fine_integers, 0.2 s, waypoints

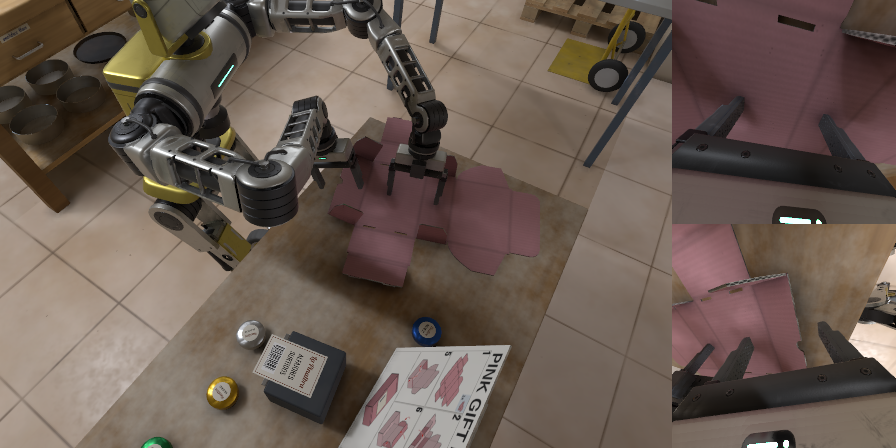R 363 -30 61, 29 -1 -96, -96 1 -29, 90. L 537 16 17, 0 -26 -97, 100 -1 0, 105. Base. Camera 552 -661 846, -17 54 -82, 96 27 -2
36319,-3047,6103,-20569,20705,-3144,9032,53663,1552,1680,20879,20753,-2749,10498,0,0,0

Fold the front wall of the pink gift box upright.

36463,-2809,5880,-20552,20687,-3096,9032,53402,1467,502,20974,20724,-2792,10551,0,-1,-1
